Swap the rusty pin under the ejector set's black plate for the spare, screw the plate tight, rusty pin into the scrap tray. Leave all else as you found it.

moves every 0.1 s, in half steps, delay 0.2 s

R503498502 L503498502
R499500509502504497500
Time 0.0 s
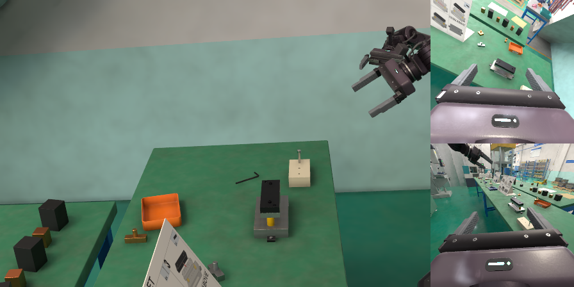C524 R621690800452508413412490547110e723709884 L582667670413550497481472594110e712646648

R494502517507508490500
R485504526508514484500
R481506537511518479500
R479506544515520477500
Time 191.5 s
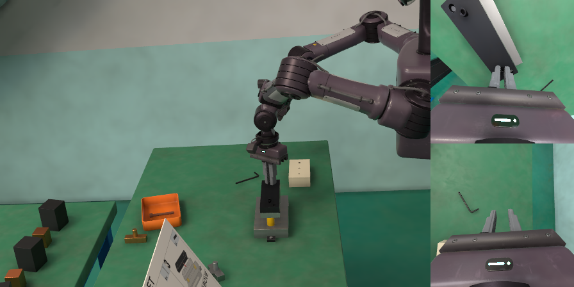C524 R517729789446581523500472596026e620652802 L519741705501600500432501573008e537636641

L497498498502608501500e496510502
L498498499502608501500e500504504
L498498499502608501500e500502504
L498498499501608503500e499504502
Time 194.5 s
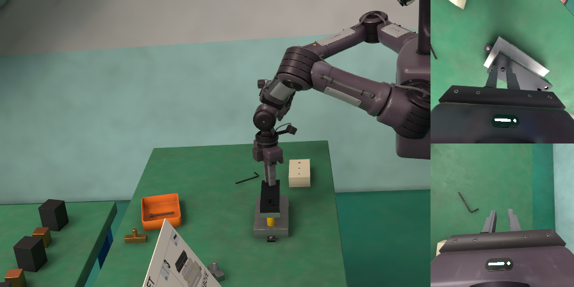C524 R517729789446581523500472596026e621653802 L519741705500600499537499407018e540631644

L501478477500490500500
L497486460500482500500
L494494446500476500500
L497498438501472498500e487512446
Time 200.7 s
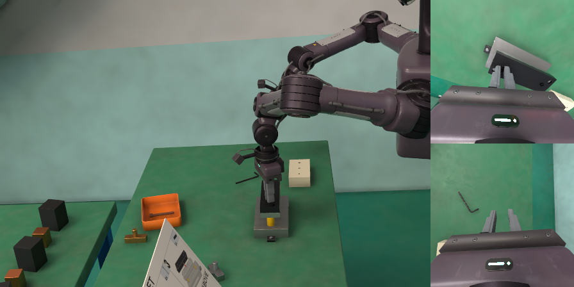C524 R517729789446581523500472596026e620652802 L516740676500600500486500599007e537638612

L498500499502608501500e497508501
L498500499502608501500
L498500499502608501500e500500504
L498500499502608501500e498508503
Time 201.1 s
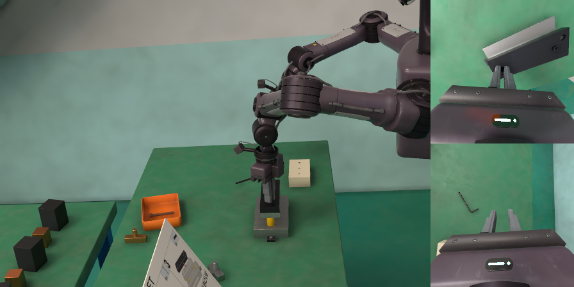C524 R517729789446581523500472596026e620652802 L516740676501600500572500570007e537637612

L500500500502608501500
L500500500502608501500e497504508
L500500500500608500500
L500500500500608500500e497504505
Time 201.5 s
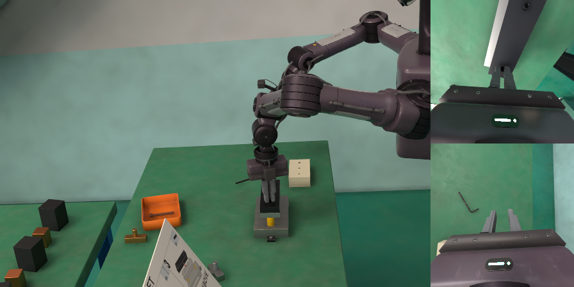C524 R517729788446581523500472596026e620653802 L516740676500600500600500504007e537637612

L500500500502608501500
L502500501502608501500
L502500501500600500510
L503500499500562500507
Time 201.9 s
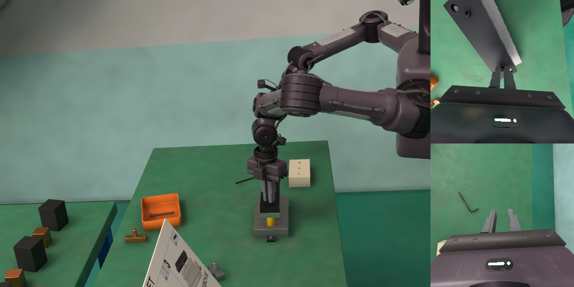C524 R517729788446581523500472596026e620652802 L516740676500600500570500428007e537637613

hold
hold
L503500499500500500500
hold
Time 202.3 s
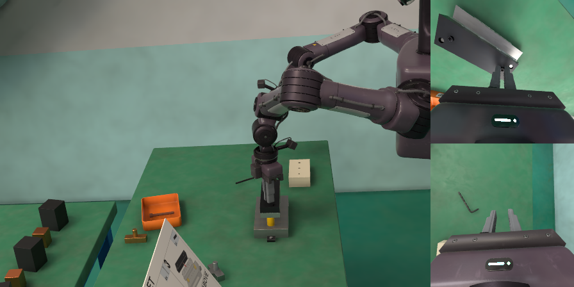C524 R517729789446581523500472596026e620652802 L516740676500600500538500408016e538634614

hold
hold
L501500498500452500500
L501500498500406500500
L501498498500394500500
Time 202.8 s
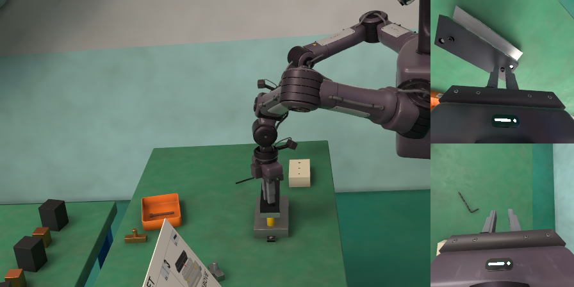C524 R517729789446581523500472596026e621652802 L516740676500600500543500410014e538635614

L501498498500392500500
L502500497500392500500
L502500497500392500500
L501498498500392500500
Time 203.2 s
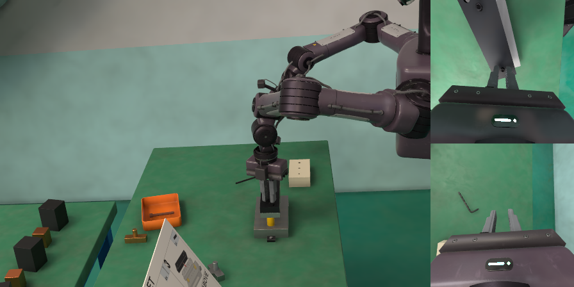C524 R517729789446581523500472596026e620652802 L516740676501600500592499460014e537640612

L503498499499392502500e496518500
L503500499499392502500
L501500498500392500500e497512501
L501498498502392501500e500498504
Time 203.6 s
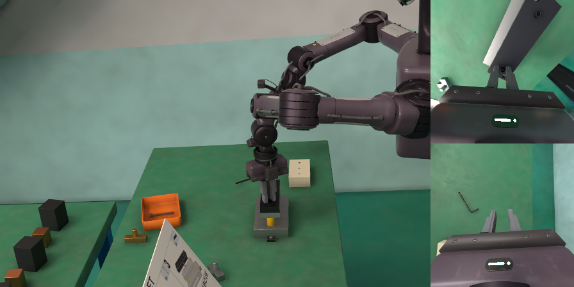C524 R517729788446581523500472596026e620652802 L516740676500600500591500542014e536645610

L501498498500392500500
L503500499500392500500e498500506
L502500497500392500500e500494507
L501496498500392500500
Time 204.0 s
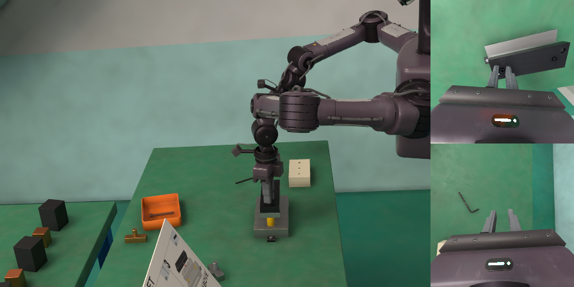C524 R517729788446581523500472596026e620652802 L516740676500600500530500595014e536646609

L503498499500392500500e498500506
L503500499500392500500
L501498498500392500500e499498509
L502500497500392500500e499496509
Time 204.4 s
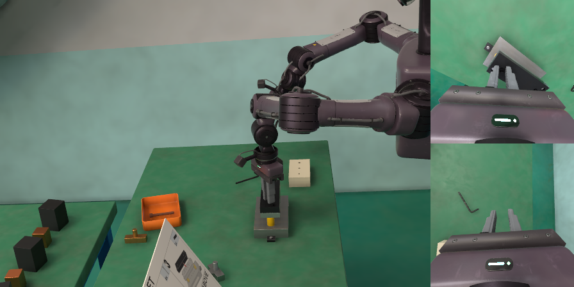C524 R517729788446581523500472596026e621652802 L516740676500600500440500580014e536646609

L503498499500392500500
L503500499500392500500e498498506
L502500497500400500500
L501496498500438500500
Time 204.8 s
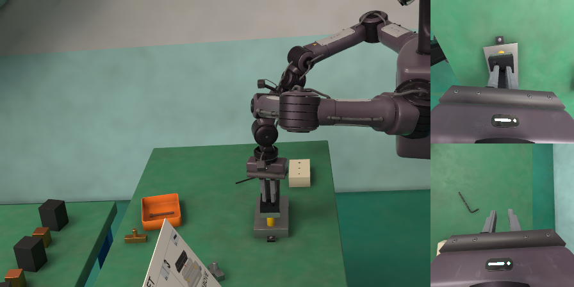C524 R517729789446581523500472596026e621652802 L516740677500600500402500520014e536646609

Le498500506
hold
L503500499500500500485
hold
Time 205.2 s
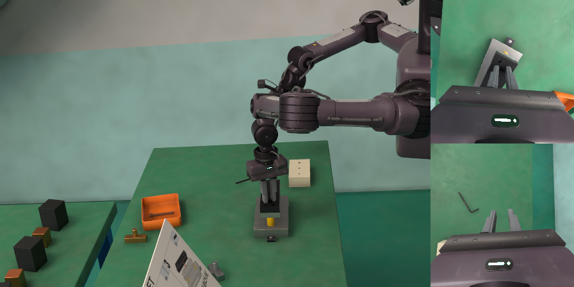C524 R517729788446581523500472596026e620652802 L516740676500600500404500472014e536646609

hold
L501498498
hold
hold
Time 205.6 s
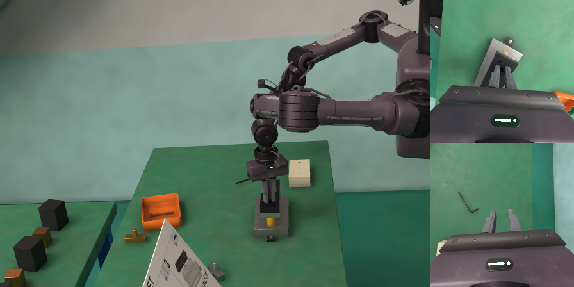C524 R517729789446581523500472596026e620652802 L516740676500600500404500472009e536645610

L499498497500508500500
L499498497500546500500
L499498497499588502500
L499498497501606503500e503478509
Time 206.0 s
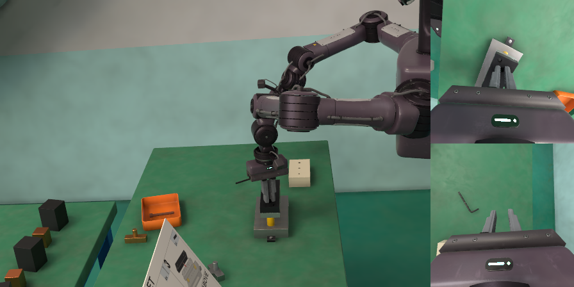C524 R517729789446581523500472596026e620652802 L516740676501600500402501479009e536645610

L499498497502608501500
L499498497500610500500
L499498497499610502500e504476517
L499498497501610503500
